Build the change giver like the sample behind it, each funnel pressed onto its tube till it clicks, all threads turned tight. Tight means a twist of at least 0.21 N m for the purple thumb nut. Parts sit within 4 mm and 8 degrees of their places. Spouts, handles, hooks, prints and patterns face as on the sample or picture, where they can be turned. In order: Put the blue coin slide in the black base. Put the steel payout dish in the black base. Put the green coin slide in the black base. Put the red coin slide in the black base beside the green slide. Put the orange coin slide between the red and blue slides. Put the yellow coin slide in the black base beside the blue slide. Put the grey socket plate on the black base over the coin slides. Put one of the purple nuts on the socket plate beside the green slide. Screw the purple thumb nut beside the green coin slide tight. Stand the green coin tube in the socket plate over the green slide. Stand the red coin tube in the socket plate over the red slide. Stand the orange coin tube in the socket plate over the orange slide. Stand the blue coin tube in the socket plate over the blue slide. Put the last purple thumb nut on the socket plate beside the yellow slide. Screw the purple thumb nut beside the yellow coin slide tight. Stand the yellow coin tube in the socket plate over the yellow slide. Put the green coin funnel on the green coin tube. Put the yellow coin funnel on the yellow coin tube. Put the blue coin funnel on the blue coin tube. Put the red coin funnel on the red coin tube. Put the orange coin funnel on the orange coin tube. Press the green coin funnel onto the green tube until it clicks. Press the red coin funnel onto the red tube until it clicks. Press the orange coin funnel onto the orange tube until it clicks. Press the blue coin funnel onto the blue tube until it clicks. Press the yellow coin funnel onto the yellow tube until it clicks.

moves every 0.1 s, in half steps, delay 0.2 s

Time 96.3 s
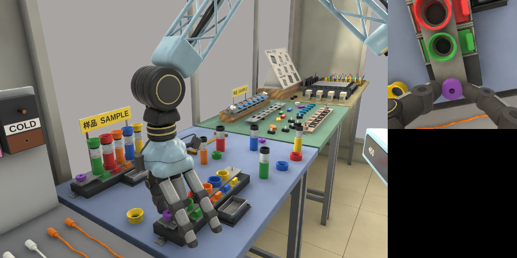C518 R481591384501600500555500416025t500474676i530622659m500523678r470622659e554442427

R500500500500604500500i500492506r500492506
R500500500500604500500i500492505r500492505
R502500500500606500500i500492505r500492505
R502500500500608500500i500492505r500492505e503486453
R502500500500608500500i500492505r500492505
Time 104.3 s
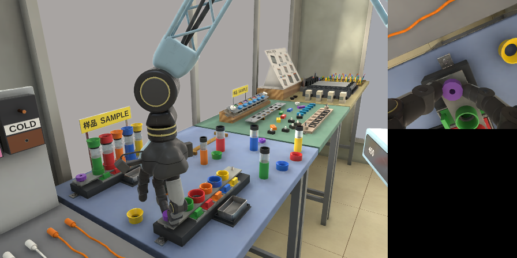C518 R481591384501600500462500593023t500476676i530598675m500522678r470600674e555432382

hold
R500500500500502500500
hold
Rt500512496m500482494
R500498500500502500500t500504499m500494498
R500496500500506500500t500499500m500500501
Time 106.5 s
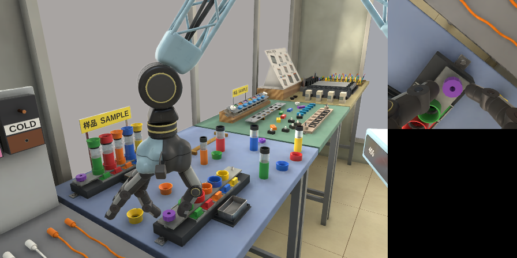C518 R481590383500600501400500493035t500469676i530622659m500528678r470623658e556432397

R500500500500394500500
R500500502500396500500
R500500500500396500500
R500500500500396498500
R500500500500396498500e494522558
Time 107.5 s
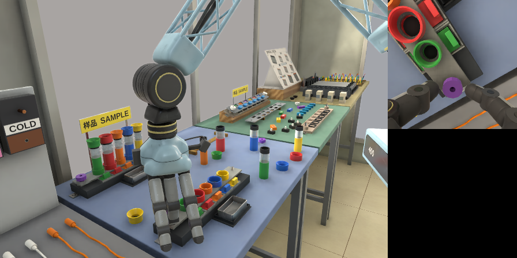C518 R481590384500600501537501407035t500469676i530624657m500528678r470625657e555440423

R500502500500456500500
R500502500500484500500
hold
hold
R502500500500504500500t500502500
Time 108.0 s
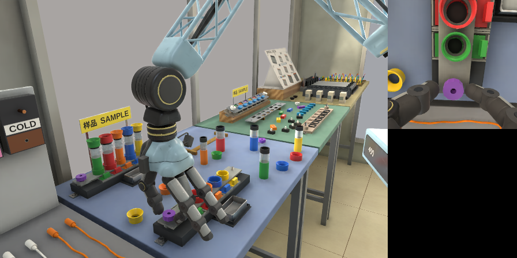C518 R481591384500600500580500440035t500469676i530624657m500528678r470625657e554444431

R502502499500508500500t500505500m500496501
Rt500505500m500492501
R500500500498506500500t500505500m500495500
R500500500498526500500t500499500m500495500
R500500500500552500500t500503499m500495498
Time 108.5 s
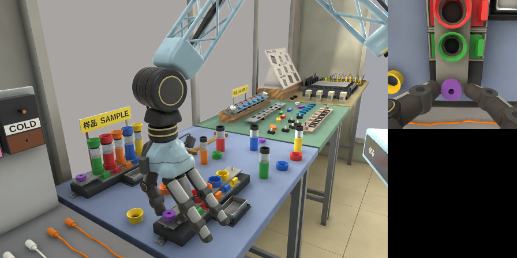C518 R481592383500600500578500437030t500472676i530624657m500525678r470625657e553444430

R500500498500578500500t500509497i500497502m500486495r500495504
R502500500500594500500t500515495i500493506m500479492r500493506
R501500502500604500500t500517494i500492507m500478491r500493506
R502498500500604498500i500492506m500478491r500492506e502480451
R502498500500606498500i500492506r500492506
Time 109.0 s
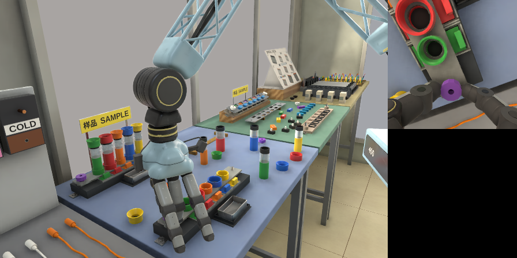C518 R481592383500600499537499407024t500474676i530621660m500521678r470621660e554440423

R502500500500606500500i500492506r500492506
R502498500500606500500i500492505m500477491r500492505
R502498500500606500500i500492505r500492505
R502500500500608498500i500496502r500492505
R504500499500610498500i500495503r500492505
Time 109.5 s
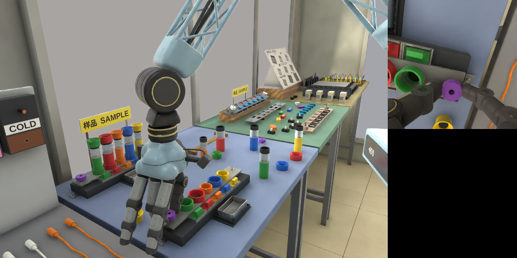C518 R481592383500600500448500415023t500475675i530610669m500521678r470610668e554436410

R504500499500610498500i500495503r500493504
R504500499500610500500i500494503r500496502
R502500499502610500500e501494453
R504500499500610498500t500514495r500499500
R504500499500610498500i500497501r500498500
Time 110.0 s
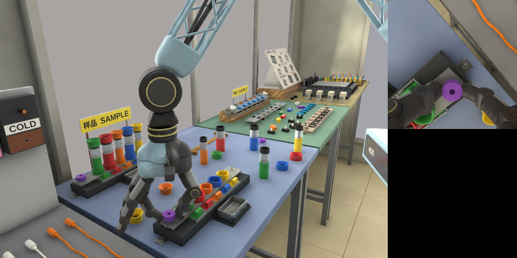C518 R481592384500600500400500495023t500475675i530601674m500522678r470599675e555433396

R502500499500610498500
R502500499500608498500i500497501r500497501
R502500499500606498500
R502500499500594500500
R503500497500574500500
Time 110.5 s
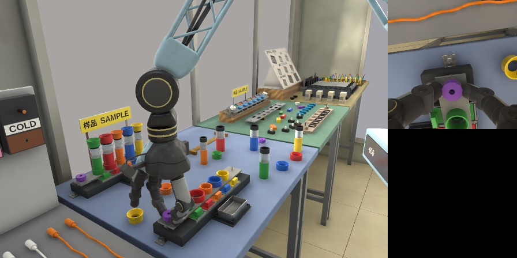C518 R481592384500600500440500580023t500475675i530596676m500522678r470597675e555432384

R502500499500542500500
hold
hold
Ri500499500m500478491
R502498499500502500500t500507498m500489497
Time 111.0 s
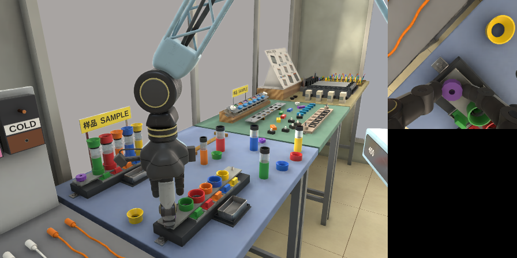C518 R481592384500600501490499599023t500475675i530595676m500522678r470595676e555432377

R500496498500504500500t500499500i500501500m500499500
Ri500501500m500501500
R500498500t500499500
Rt500499500m500500499
R502498500500496500500t500498500m500500499
R502498500500468500500t500495500m500503500
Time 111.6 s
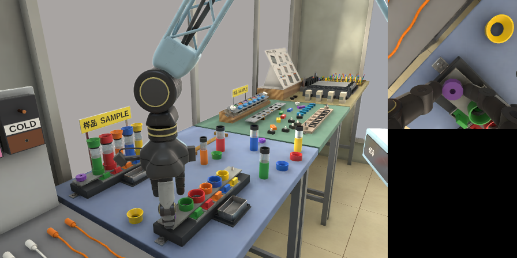C518 R481591383500600501491499600027t500474676i530596676m500524679r470595676e555432377

R500498500500436500500t500496500m500503500
R500496502500410498500t500498500m500503500
R500494502500398498500i500511494r500511494
R500494500500392500500i500517491r500517491
R500496500498390500500i500517490r500517490
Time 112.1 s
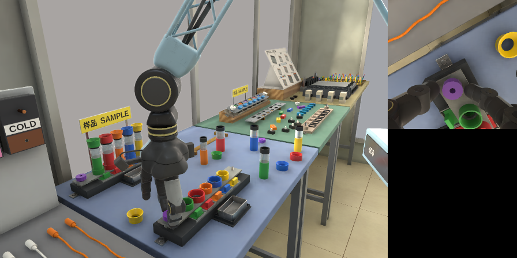C518 R481591384500600501455499589034t500470676i530596676m500527678r470595676e555432381

R500498500498390500500i500516489r500516490
R500498500500390500500i500512490r500514490
R500500500500390500500i500511492r500511492
R500500500500390500500
R500500502500392500500i500504497r500503497
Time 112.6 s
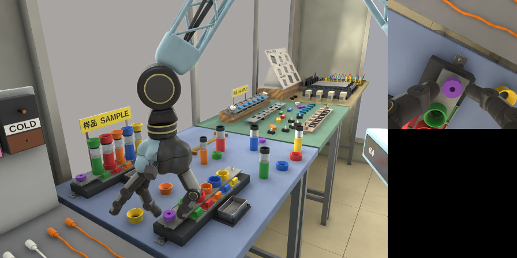C518 R481590384500600501401500513035t500470676i530618663m500528678r470619662e556432393

R501500502500394500500e498512557
R502500500500396498500
R500500500500396498500
R498500500498396500500
R500500500498396500500
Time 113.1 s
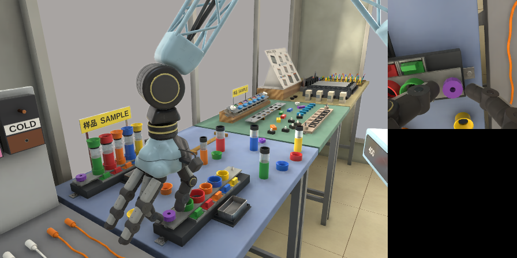C518 R481590384500600501433501426035t500470676i530625657m500528678r470624657e555434406

R500500502500396500500
R500502500500394500500
R500504498500394500500
R500506500500398500500
R500506500500410500500
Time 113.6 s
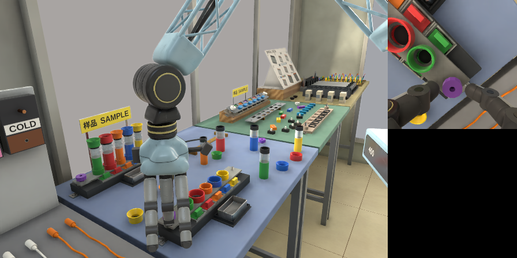C518 R481590383500600500519500402035t500470676i530625657m500528678r470625657e555438419

R500506500500426500500
R500504502500456500500
hold
R500498498500498500500
hold
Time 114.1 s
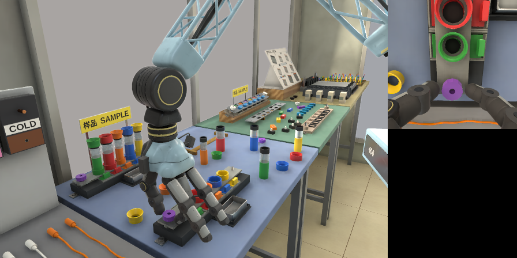C518 R481592384500600500579500438035t500470676i530625657m500528678r470625657e553444430

hold
R500500500500504500500t500501500m500498500
R500500500500506500500t500505500m500495500
R500500500500506500500
R500500500500508500500m500495500
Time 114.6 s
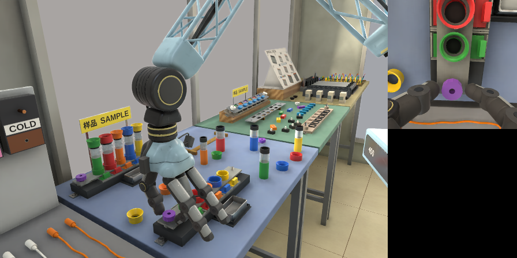C518 R481592384500600500579500439035t500470676i530625657m500528678r470625657e553444430

R500500500500526500500t500499500m500495500
R500500500500550500500t500503499i500499501m500495498r500499501
R500500500500578500500t500509497i500496504m500486495r500494505e501484469
R500500500500596500500t500515495i500493506m500479491r500493506
R500500502500604500500t500515495i500491507m500478491r500493506
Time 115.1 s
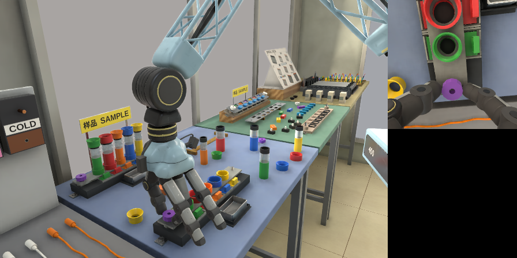C518 R481592384500600500565500424027t500473676i530625657m500523679r470625657e554442426

R500500500500604500500t500515495i500490508m500477491r500492506
R500500500500604500500t500514495i500493505r500492506
R502498500500604500500i500496502r500492506
R502498500500606500500i500498501r500492505
R502500500500608500500i500496503r500492505
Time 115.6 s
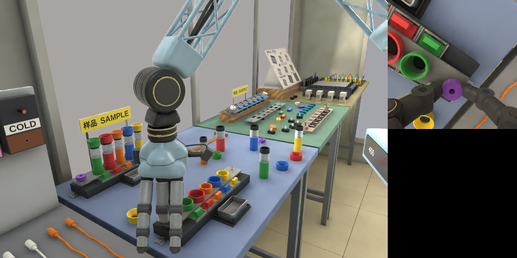C518 R481592383501600500483500402023t500475675i530611668m500522677r470614665e554437415

R502500500500608500500i500493504r500492505
R502500500500608500500i500494503r500492504
R502500500500610500500i500499500r500494503
R502500500500610498500i500498501
R502500500500610498500i500495502r500496502
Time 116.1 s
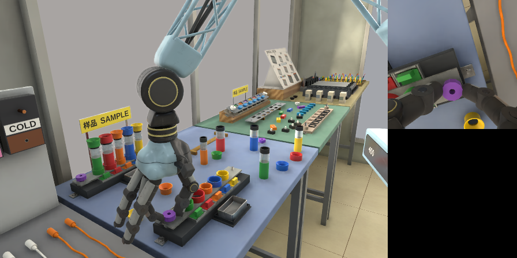C518 R481592384500600500410500457023t500475675i530603673m500522677r470603673e554434401

R502500500500610500500
R502500499500610500500
R502500500500610498500i500496502r500497501
R502500500500610498500
R502500499502606500500
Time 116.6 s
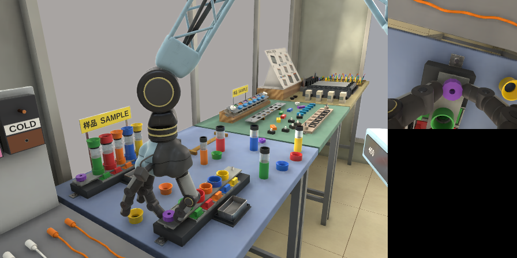C518 R481592384500600500414500551023t500475675i530598675m500522678r470597676e555432388

R502500500502592500500e501502463
R502500500500572500500
R500500500500542500500
hold
hold
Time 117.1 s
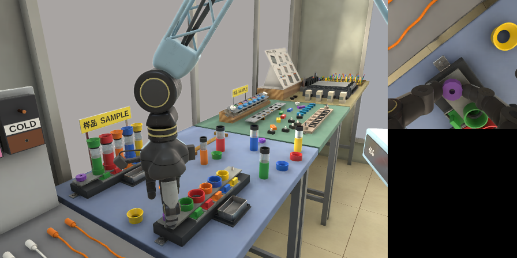C518 R481592384500600500482500598023t500475675i530595676m500522677r470594676e555432378

Rm500479492
R500500500500502500500t500506498m500490497
R500498500500506500500t500499500m500499500
Rm500501500
hold
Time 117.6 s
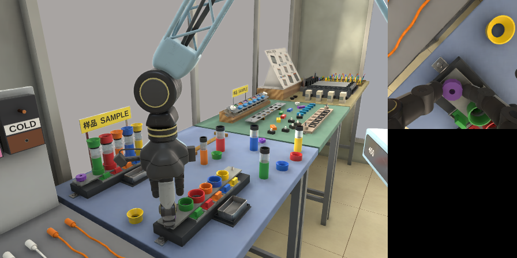C518 R481592384500600501490499599024t500475675i530595676m500522678r470594676e555432377

Rt500499500m500501500
R500500500500496500500
R500498500500468500500t500496500m500503500
R500498500500436500500
R500496500500410500500t500498500m500503499
R502494500500398500500i500511494m500502500r500511494
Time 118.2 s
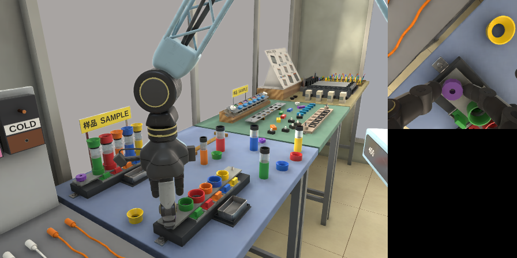C518 R481591383500600501484499599029t500473675i530595677m500525678r470594676e555432377

R500494500500392500500i500517491r500519489
R500496500500390500500t500499500i500521487r500522487
R500498500500390498500i500516489r500519488
R502498500500390498500i500513490r500513490
R500498502500390500500i500510492r500508494
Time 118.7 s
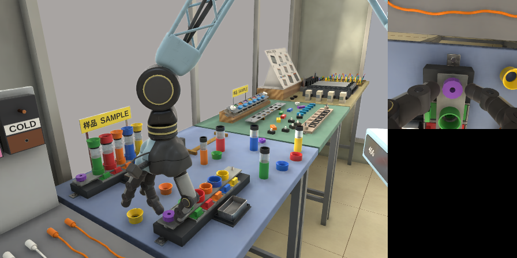C518 R481590383500600501413500550034t500470675i530610669m500528678r470610668e556432388

R500500502498390500500r500503497
R500500500498392500500
R500500500500394500500r500505496
R500500500500396500500
R500500500500396500500
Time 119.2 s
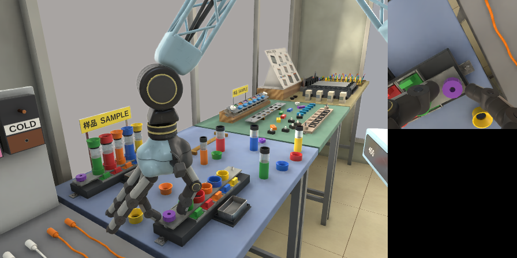C518 R481590383500600500406500465035t500469676i530624658m500528678r470621660e555433401

R500500502500396500500r500501499
R500500500500396500500e496518557
R500500500500396498500
R500504500500394498500
R500504500500394500500
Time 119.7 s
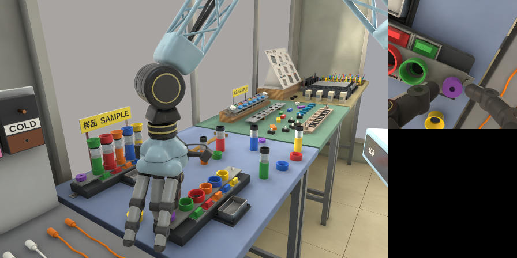C518 R481590383500600500482500402035t500469676i530624657m500528678r470625657e555436413

R500506500500398500500
R500506502500410500500
R500506500500426500500
R500502498500456500500
R500500498
